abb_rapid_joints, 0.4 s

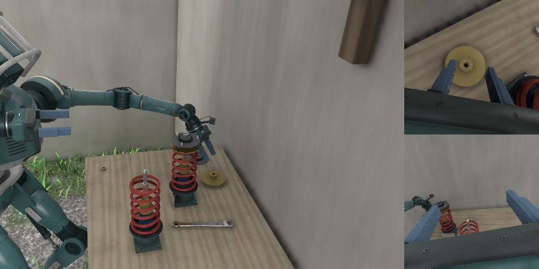R joints 66 62 -13 137 -108 66 32, 405 -183 517, 84 54 -7, 55 -83 11, 110. L joints 73 47 -68 58 -101 56 -5, 683 390 124, 56 -13 -82, -22 -97 0, 49. Torso joints 301. Base. Camera 946 -961 1005, -19 85 -49, 97 25 6
T_ROB_R: MoveAbsJ [66.4,62.0,-12.9,137.1,-107.7,66.3,31.8], vmax, fine, tool0;
T_ROB_R: g_MoveTo 110.0;
T_ROB_L: MoveAbsJ [72.5,46.7,-68.4,57.6,-101.4,56.0,-5.3], vmax, fine, tool0;
T_ROB_L: g_MoveTo 49.3;
Set_torso [301.5];
Set_base [0.0,0.0,0.0];

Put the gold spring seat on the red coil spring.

T_ROB_L: MoveAbsJ [68.9,44.1,-69.0,53.2,-102.7,50.4,-4.7], vmax, fine, tool0;
Set_base [0.0,-0.1,0.0];
